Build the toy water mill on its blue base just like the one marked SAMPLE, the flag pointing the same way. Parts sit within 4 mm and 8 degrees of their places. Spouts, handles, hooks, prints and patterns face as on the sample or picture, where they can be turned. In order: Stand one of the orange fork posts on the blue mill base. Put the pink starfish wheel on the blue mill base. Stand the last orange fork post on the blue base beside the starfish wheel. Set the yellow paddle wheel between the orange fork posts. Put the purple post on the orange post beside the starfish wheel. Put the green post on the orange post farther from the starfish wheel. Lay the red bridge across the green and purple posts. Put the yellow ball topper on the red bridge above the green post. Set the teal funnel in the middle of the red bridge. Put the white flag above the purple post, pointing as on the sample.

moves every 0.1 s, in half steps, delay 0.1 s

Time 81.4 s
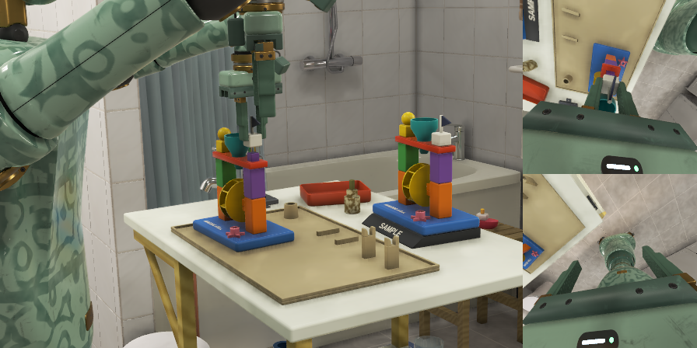C512 R499540531499600500507500400110e488496460 L493570642501600500413501451027e425534660

L500518497
L498516499
L498522499
L498530499
L500534500
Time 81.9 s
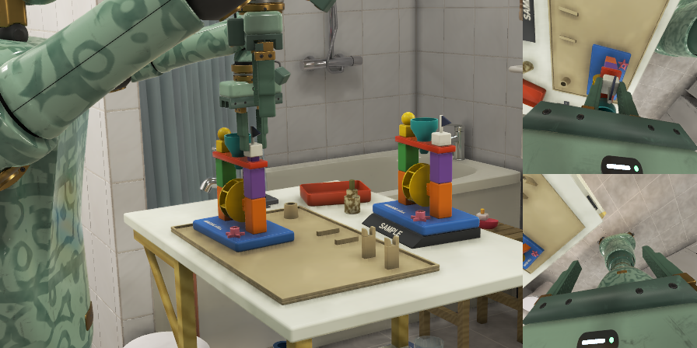C512 R499540531499600500507500400110e488496460 L493574642501600500413501451027e424535660

L500532500
L499526502500500500500
hold
L500514503
L500504500
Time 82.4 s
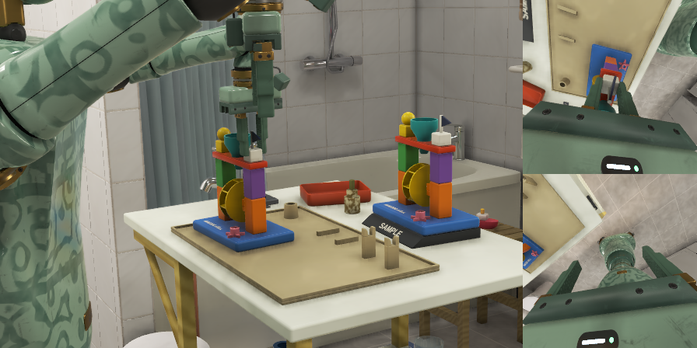C512 R499540531499600500507500400110e488496460 L493576642501600501413501451027e424535660

L500500500
hold
hold
hold
L500502500500500500519
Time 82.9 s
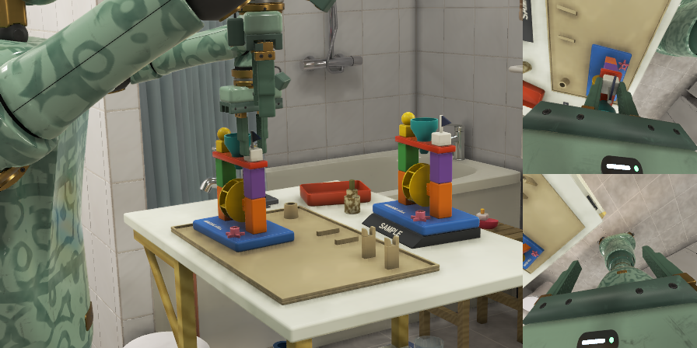C512 R499540531499600500507500400110e488496460 L493576642501600500413501451027e424535660

hold
hold
hold
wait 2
L500476500
L499450502
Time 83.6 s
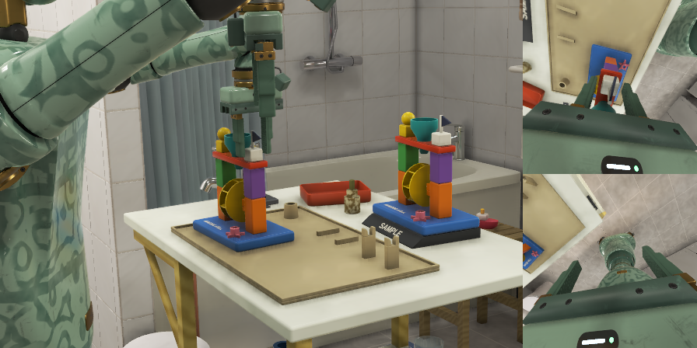C512 R499540531499600500507500400110e488496460 L493576642501600500413501451046e424535660

L493424505
L487412516
L473424537
L460448553
L461472551
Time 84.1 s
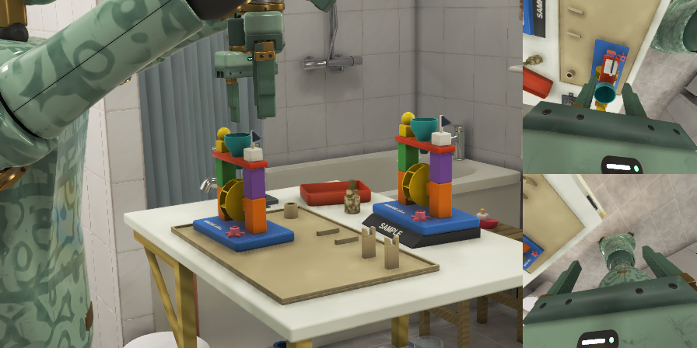C512 R499540531499600500507500400110e488496460 L490559646501600500413501451046e424532660

L473486537
L486496517
L495500506
hold
hold
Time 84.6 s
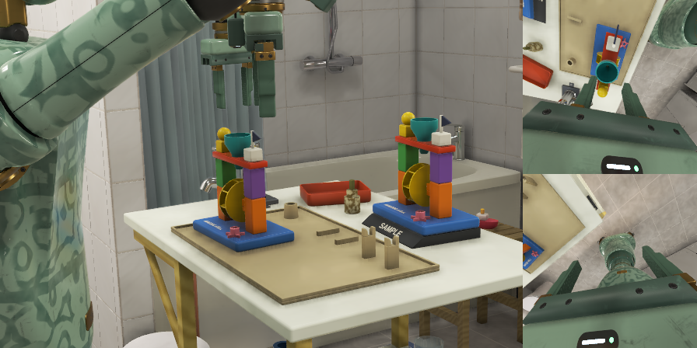C512 R499540531499600500507500400110e488496460 L484555654501600500413501451046e420533660

hold
hold
hold
hold
hold
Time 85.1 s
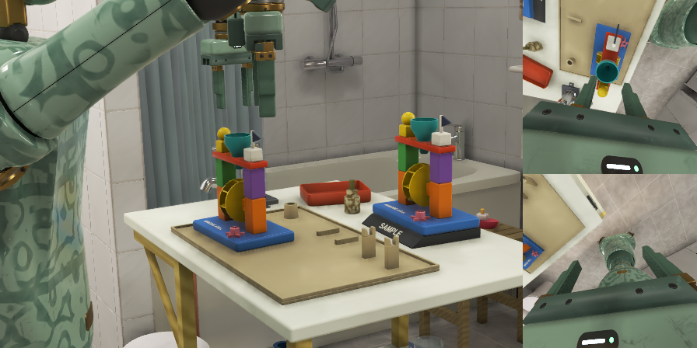C512 R499540531499600500507500400110e488496460 L484555654501600500413501451046e420533660

hold
hold
hold
hold
hold
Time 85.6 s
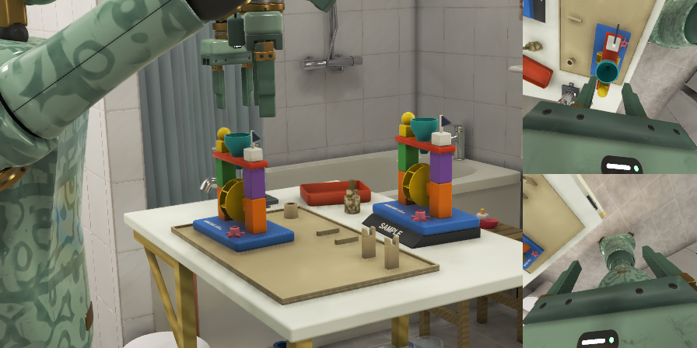C512 R499540531499600500507500400110e488496460 L484555654501600500413501451046e420533660

done
